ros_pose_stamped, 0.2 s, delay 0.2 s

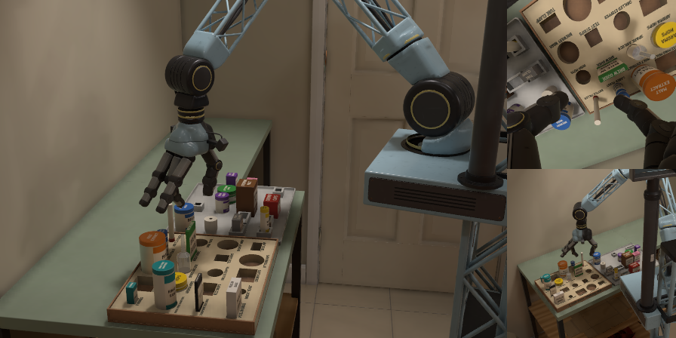R 555 308 168, 1 0 -100, 30 95 0, 65, tips 0 -46 176, 30 124 157, 0 43 178, -30 121 160. Camera -118 1474 717, 38 -86 -34, -91 -40 -1
pose: {position: {x: 0.5552, y: 0.3078, z: 0.1677}, orientation: {x: 0.152, y: 0.988, z: 0.001, w: 0.006}}
gripper: {position: 0.0650}
thumb: {thumb_x: 0.0000, thumb_y: -0.0455, thumb_z: 0.1758}
index: {index_x: 0.0303, index_y: 0.1242, index_z: 0.1572}
middle: {middle_x: 0.0000, middle_y: 0.0428, middle_z: 0.1782}
ring: {ring_x: -0.0303, ring_y: 0.1209, ring_z: 0.1604}

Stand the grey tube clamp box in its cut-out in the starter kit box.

pose: {position: {x: 0.5244, y: 0.2073, z: 0.1231}, orientation: {x: -0.042, y: 0.999, z: 0.000, w: -0.001}}
gripper: {position: 0.0655}
thumb: {thumb_x: 0.0000, thumb_y: -0.0465, thumb_z: 0.1759}
index: {index_x: 0.0303, index_y: 0.1238, index_z: 0.1577}
middle: {middle_x: 0.0000, middle_y: 0.0431, middle_z: 0.1782}
ring: {ring_x: -0.0303, ring_y: 0.1261, ring_z: 0.1554}
